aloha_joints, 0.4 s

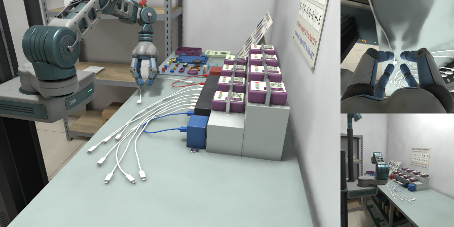R joints 35 -120 59 59 48 82 73, 314 290 862, 7 -38 -92, 81 -52 28, 29, tips 0 -24 157, 24 0 157, 0 24 157, -25 0 158. Torso joints 575. Base. Camera 743 -795 1276, -26 86 -44, 96 28 -1
[0.618, -2.099, 1.025, 1.025, 0.831, 1.426, 1.283, 0.18, 0.000, -0.024, 0.157, 0.024, 0.000, 0.157, 0.000, 0.024, 0.157, -0.025, 0.000, 0.158, 0.575, 0.000, 0.000, 0.000]

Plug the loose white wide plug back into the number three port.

[0.678, -2.136, 0.921, 1.166, 0.872, 1.411, 1.223, 0.18, 0.000, -0.024, 0.158, 0.024, 0.000, 0.157, 0.000, 0.024, 0.158, -0.025, 0.000, 0.158, 0.575, 0.000, 0.000, 0.000]
